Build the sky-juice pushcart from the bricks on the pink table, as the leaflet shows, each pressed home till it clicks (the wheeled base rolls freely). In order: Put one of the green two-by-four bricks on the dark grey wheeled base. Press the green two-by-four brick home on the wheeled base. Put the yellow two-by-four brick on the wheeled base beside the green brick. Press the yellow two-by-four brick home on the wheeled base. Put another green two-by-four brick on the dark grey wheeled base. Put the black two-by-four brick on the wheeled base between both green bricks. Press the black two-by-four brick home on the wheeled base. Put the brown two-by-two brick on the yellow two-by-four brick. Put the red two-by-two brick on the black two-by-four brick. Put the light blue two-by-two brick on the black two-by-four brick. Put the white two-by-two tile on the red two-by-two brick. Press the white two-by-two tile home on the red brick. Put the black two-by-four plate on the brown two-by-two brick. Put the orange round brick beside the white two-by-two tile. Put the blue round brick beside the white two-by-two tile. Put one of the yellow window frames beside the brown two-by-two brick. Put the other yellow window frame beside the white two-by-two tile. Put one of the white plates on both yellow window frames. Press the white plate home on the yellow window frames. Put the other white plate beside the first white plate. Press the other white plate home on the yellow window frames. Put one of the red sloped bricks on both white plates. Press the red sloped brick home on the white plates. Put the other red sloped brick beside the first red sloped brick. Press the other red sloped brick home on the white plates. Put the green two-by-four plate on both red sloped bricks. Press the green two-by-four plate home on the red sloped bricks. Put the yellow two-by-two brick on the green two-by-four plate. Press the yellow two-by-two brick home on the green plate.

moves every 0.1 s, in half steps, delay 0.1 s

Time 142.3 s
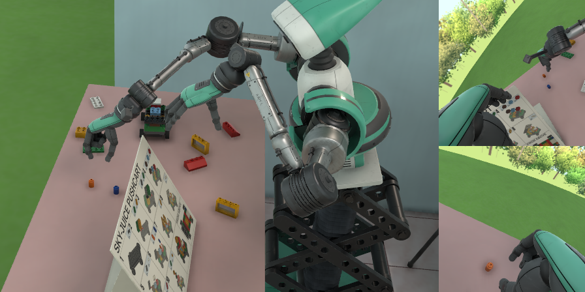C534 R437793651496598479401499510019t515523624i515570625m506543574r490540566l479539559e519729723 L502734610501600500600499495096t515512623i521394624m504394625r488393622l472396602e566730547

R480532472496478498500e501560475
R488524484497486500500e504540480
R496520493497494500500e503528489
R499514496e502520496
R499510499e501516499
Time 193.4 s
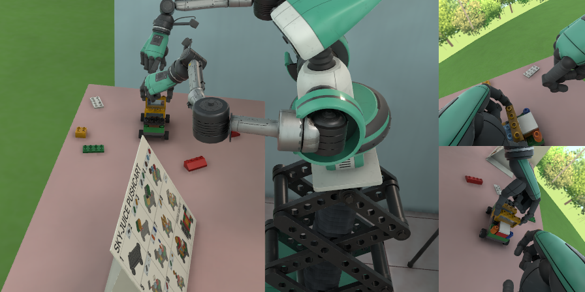C534 R471786762500600500469500405026t516518606i516576608m506543574r490540566l479539560e557728792 L473790729499595531600500504039t515489624i515417625m506455563r490457556l478458551e513743630

L500516492508498503500
L502514496
L500508500
hold
Lt502482498
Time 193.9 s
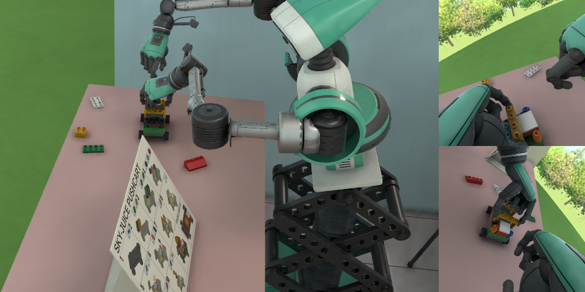C534 R471786762500600500469500405026t516518606i516576608m506543574r490540566l479539560e557728792 L472793728496593536600502505039t515489624i515417625m506455563r490457556l478458551e513745627

hold
hold
hold
L501496499
L502492496
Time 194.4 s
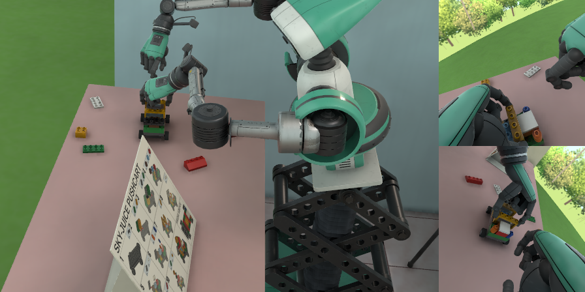C534 R471786762500600500469500405026t516518606i516576608m506543574r490540566l479539560e557728792 L472793728496593535600502505039t516489624i515417625m506455563r490457556l478458551e513745627

L502494496506500500500
L503498494511500501500
L503502497
L500502500
L500504503
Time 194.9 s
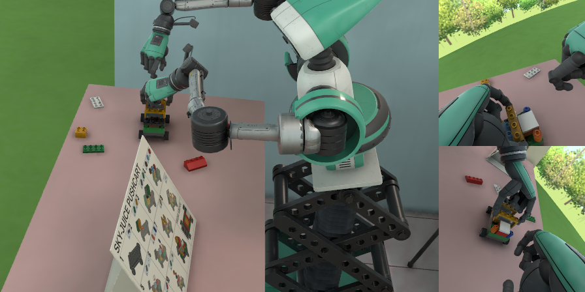C534 R471786762500600500469500405026t516518606i516576608m506543574r490540566l479539560e557728792 L473793727496592540600502506039t516489624i515417625m506455563r490457556l478458551e513747624

L501506501
hold
hold
hold
L500500500
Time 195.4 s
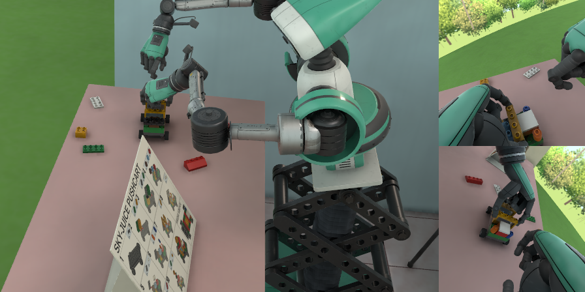C534 R471786762500600500469500405026t516518606i516576608m506543574r490540566l479539560e557728792 L473793728496592540600502505039t516489624i515417625m506455563r490457556l478458551e513747624

hold
L500496497
L500494497
L499494499
hold
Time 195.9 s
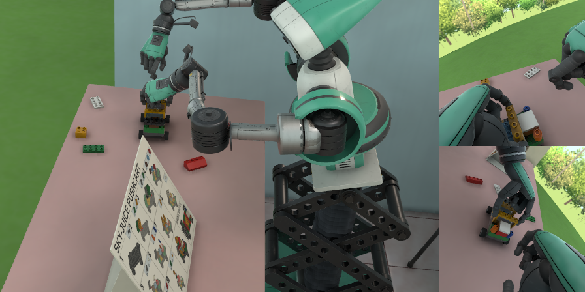C534 R471786762500600500469500405026t516518606i516576608m506543574r490540566l479539560e557728792 L473793727496592540600502506039t516490624i515417625m506455563r490457556l478458551e513747624

Lt499482498
L500502503
L500504503
L501506501
Le500494500
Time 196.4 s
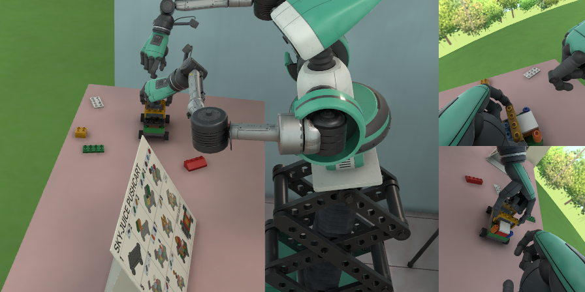C534 R471786762500600500469500405026t516518606i516576608m506543574r490540566l479539560e557728792 L473793728496592540600502505039t515489624i515417625m506455563r490457556l478458551e513747625

hold
hold
hold
L500502500
L500510500t502473495i502526496
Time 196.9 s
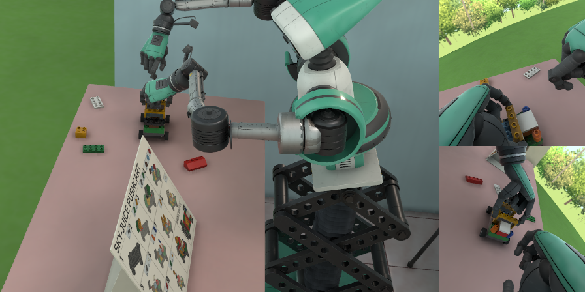C534 R471786762500600500469500405026t516518606i516576608m506543574r490540566l479539560e557727792 L473794728496592540600502506039t515489624i515417625m506455563r490457556l478458551e513746625

L500520500t503468493i503531494
L499526499t502466492i503533493
L499530499t501467493
L499528499
L499528499
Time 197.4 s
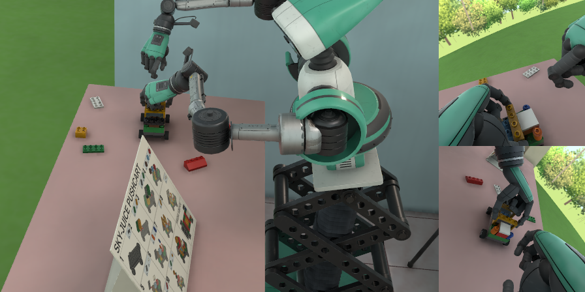C534 R472786762500600500469500405026t516518606i516576608m506543574r490540566l479539560e557727792 L473795728496591541600503505038t517488624i516417625m506455563r490457556l478458551e513747625

L499528499497500497500
L499526499
L499514499
L499504499
L500502500
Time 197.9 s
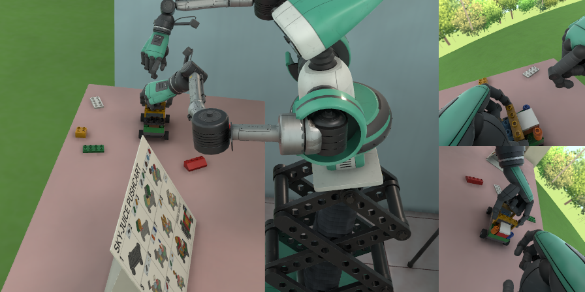C534 R472786762500600500469500405026t516518606i516576608m506543574r490540566l479539560e557728792 L473795728496591541600502505038t517489624i516417625m506455563r490457556l478458551e513748624

hold
L500504500
hold
Lt502466493
Lt502468494i503531494
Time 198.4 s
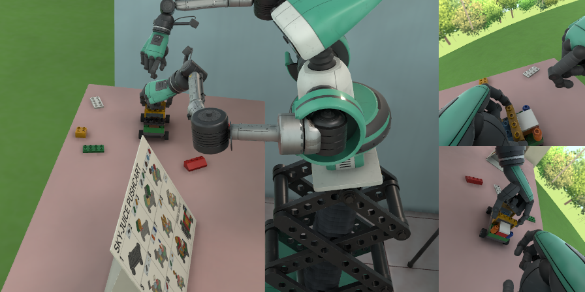C534 R471786762500600500469500405026t516518606i516576608m506543574r490540566l479539560e557728792 L473795728496591540600502505038t516489624i515417625m506455563r490457556l478458551e513747624

R496502498500504500500 L500502500t501484499i501515499
R487502498500508500500 L500500500t499500500i499500500
R476504497500512503500 Lt500501500i500499500
R465504497501518504500 L500498500t500501500i500499500
R449508495503526506500 Lt500501500i500499500
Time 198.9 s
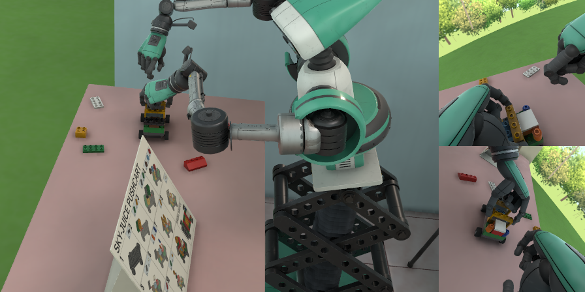C534 R468786762499600500463500407026t516518606i516576608m506543574r490540566l479539560e556728791 L473795728497592540600501505041t516491624i515415625m506455563r490457556l478458551e513747624

R435512491503534506500 Lt500503500i500497500
R425518489503538506500 L500492500t500509500i500491500m500501505r500500503l500501501
R420522489504540507500 L501484499t499512500i500487500m500502507r500500504l501502505
R418524490507540507500 L501472499t499510500i500491500m500502508r500501503l501501504e497482500
R420526489507540507500 L501462499m500500506r500502506l500501503e497476500
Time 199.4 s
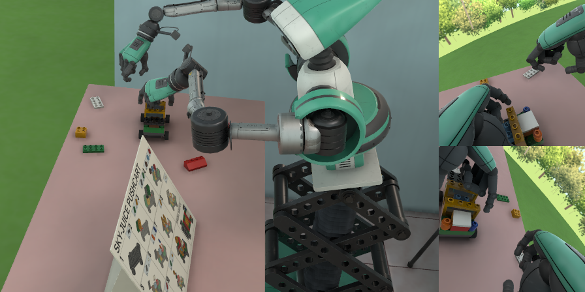C534 R451791760496600504437500422026t516518606i516576608m506543574r490540566l479539560e548728786 L473792728497592540600501505057t515502625i515403625m506457568r490457559l478460554e513747624

R420528489505540506500 L502458496m500499504l501502503
R420530489505540506500 L505460490497502500500r500500503l501502503
R418534490507540507500 L513454472494508500500r500500502
R421538491508540506500 L522440450492514500500m500500501l500500501
R435538491507534505500 L530428432489516499500l500499501
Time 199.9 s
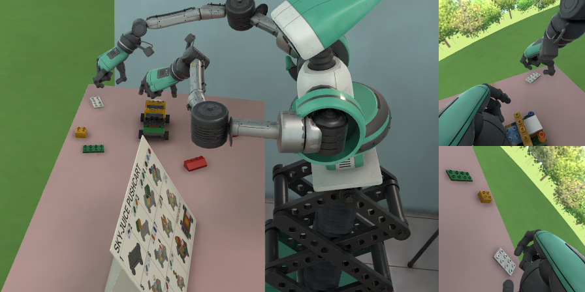C534 R430798758494599510415500448026t516518606i516576608m506543574r490540566l479539560e535730774 L474782724498593538600502502061t515505624i515402625m506456573r490459565l479462558e512741622

R454534491506524503500 L535428425486518499500r500501501e503454432
R473532497504514504500 L535430425484518501500l500499501
R486528499503506503500 L535430425484518501500
R496520501501504501500 L536432424484518501500
R497512500 L536434421484520501500
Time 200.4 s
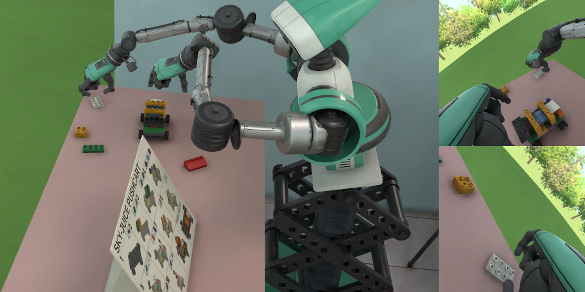C534 R422806757494599514408500462026t516518606i516576608m506543574r490540566l479539560e527736762 L482764705502596527599502487061t515505624i515402625m506456574r490460566l478461559e513732605

R500508500 L536436421484520501500
L535436420484520501500e526468439
L538438420484520501500e530468438
L538438420484520504500
L539438418484520504500
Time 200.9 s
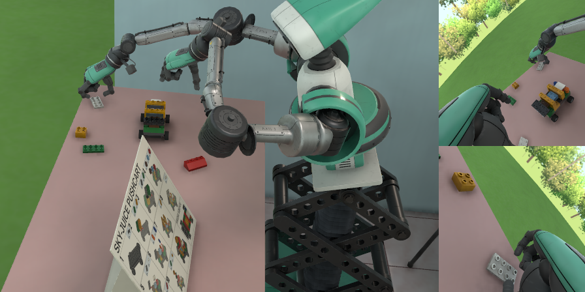C534 R421808757494599515407500463026t516518606i516576608m506543574r490540566l479539560e527738761 L491748685503599514595501470061t515505624i515402625m506456574r490460566l478461559e519724589

L538442417484520504500
L535450425486518502500
L528458436487516504500
L522470453490512504500
L516480467493508501500
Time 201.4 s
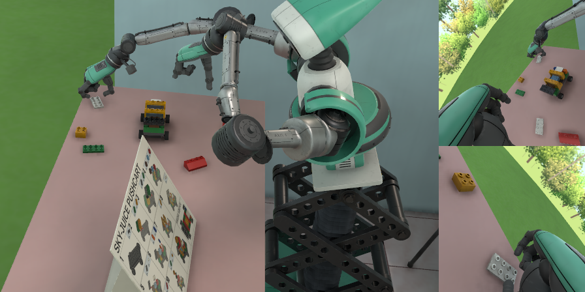C534 R421808757494599515407500463026t516518606i516576608m506543574r490540566l479539560e527738761 L499735666501600503590501456061t515505624i515402625m506456574r490460566l478461559e527721576

L509490481
L503494492497502500500
hold
hold
R500500500 L501500501
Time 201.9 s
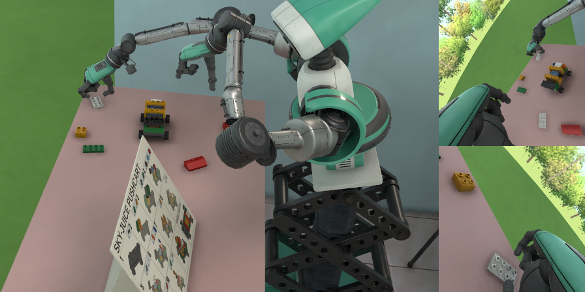C534 R421808757494599515407500463026t516518606i516576608m506543574r490540566l479539560e527738761 L501733662500600500588500453061t515505624i515402625m506456574r490460566l478461559e530720573

R501510501
R503520503500502500500
R503528503
R501528501
R500522500
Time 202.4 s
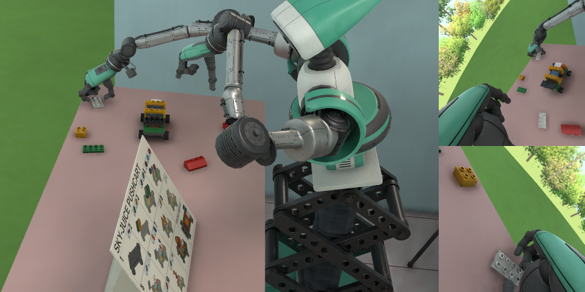C534 R422812757494599515407500463026t516518606i516576608m506543574r490540566l479539560e526739761 L501733663500600500588500453061t515505624i515402625m506456574r490460566l478461559e529720573

R500516500
hold
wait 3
Rt501503500i500498501
Rt501505500i500495501
hold
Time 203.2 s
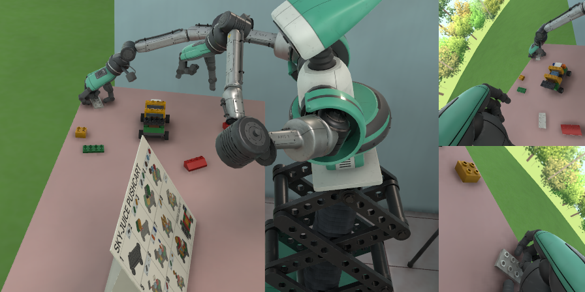C534 R422815757494599515407500463026t516519606i516576607m506543574r490540566l479539560e526742760 L501733663500600500588500453061t515505624i515402625m506456574r490460566l478461559e529720573

R501502501i501495500
Ri500495500
Ri500495500
Rt500503500i500495500
Ri501495500
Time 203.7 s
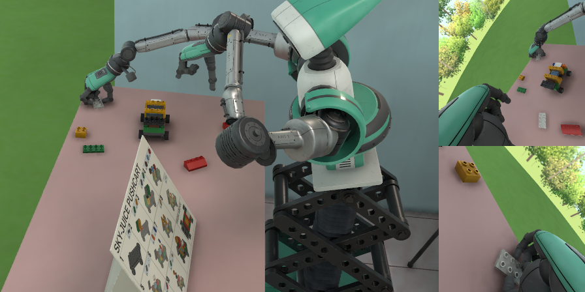C534 R422815757494599515407500463017t517523607i517568607m506543574r490540566l479539560e526742760 L501733663500600500588500453061t515505624i515402625m506456574r490460566l478461559e529720573

Rt500500499i500499500l500500499
Rt500502499i500497499m500500497r500501498l501500498
Rr500500497l501500497
R500494500t501504499i501496499m500500497r500500497
R500488500m500500497r500500497l501500497
R500478500m500500497r500500497
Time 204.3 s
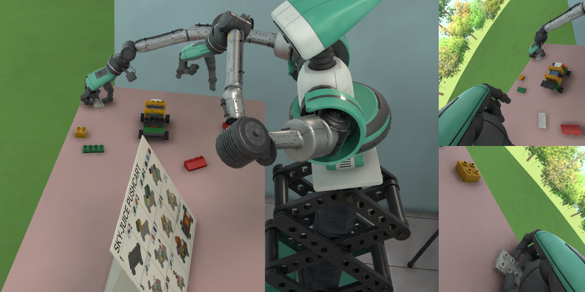C534 R422814757494599515407500463016t517525607i517567608m506543571r490540563l479539557e526742760 L501733663500600500588500453061t515505624i515402625m506456574r490460566l478461559e529720573

R500474500t500503499m500500497r500500497l500500498
R500480500
Rt499501499i500496499m500500497r500501498l500501498
R500498500i500497499m500501499l500501499
Rr499501500l500501500
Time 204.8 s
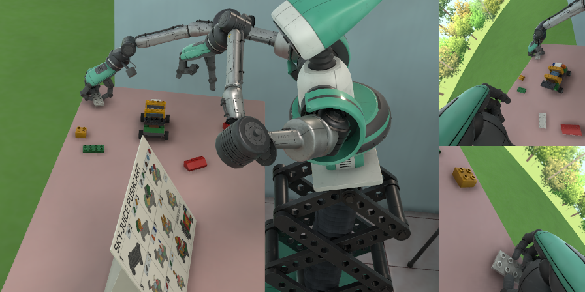C534 R422810757494599515407500463015t517525607i518567608m507544567r490540560l479539554e527739761 L501733663500600500588500453061t515505624i515402625m506456574r490460566l478461559e529720573

Rm500500501
R501494499
R501484499
R504472499
R509464498499502499500
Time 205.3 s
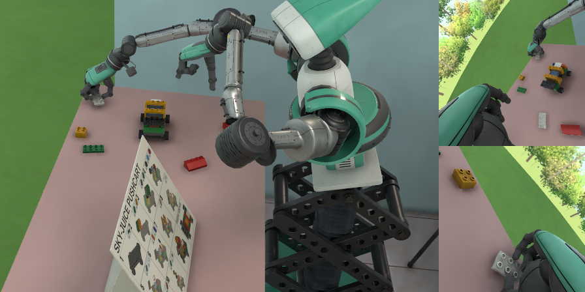C534 R422809757494599515407500463015t517525607i517567608m507544567r490541560l478540554e527738762 L501733663500600500588500453061t515505624i515402625m506456574r490460566l478461559e529720573

R520456495499504499500
R535450487497506497500e531456542
R556450481496508498500e545456562
R578454475493512498500e560460572
R592460473492514497500i501496498e567466571
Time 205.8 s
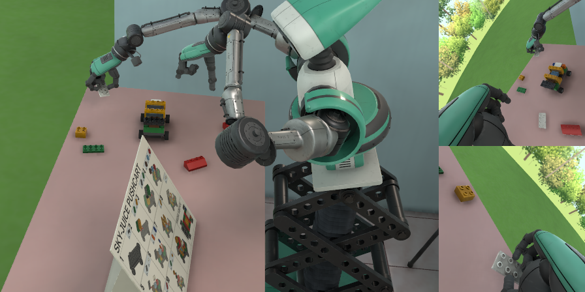C534 R428799755496599513406500467015t517525607i517567608m507544567r490541560l478540554e533729771 L501734663500600500588500453061t515505624i515402625m506456574r490460566l478461559e529720573

R598464471492514497500t500502499e571478566 Le504494496
R598470471492514497500m500500499r500501499e571480557
R599472469492514497500t500503499i501495498l500501499e568494551
R599476466493516495500m500501498r500501498e566506546
R597476461492516497500l500500499
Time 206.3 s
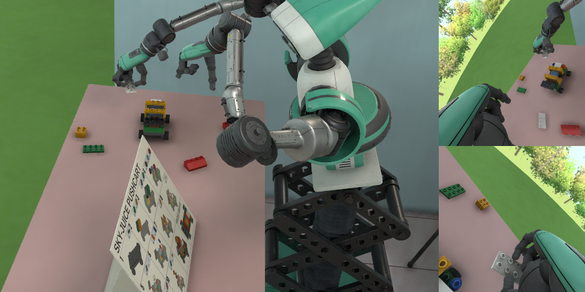C534 R452790747498600507402499479015t517525607i518567608m507544566r490542559l478541554e551723787 L501733663500600500588500453061t515505624i515402625m506456574r490460566l478461559e530720573

R587478450492514497500l501500499
R577484438490514495500
R560492429493514495500
R542502424494512497500e479488486
R527510435494508497500e473486482
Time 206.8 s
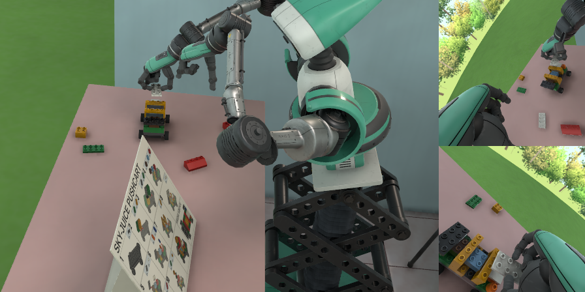C534 R473785734500600500400500492016t517525607i518567608m507545565r490542558l479541553e560724792 L501733663500600500588500453061t515505624i515402625m506456574r490460566l478461559e530719573

R515516454
R508516476499502499500i500496498
R503516489t500501499i500497499r500500501
R502512496m500499502l500499501
R500508497r500500502l500499502
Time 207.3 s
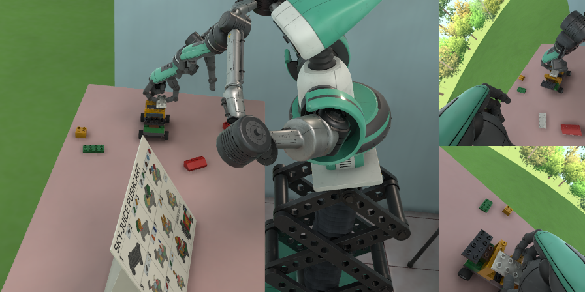C534 R477789723501600498400501496016t517525607i517567608m507545565r490542558l479541553e555723789 L501733663500600500588500453061t515505624i515402625m506456574r490460566l478461559e530719573

R500504500
R500502500
hold
hold
R497500497497504500500
R494500497
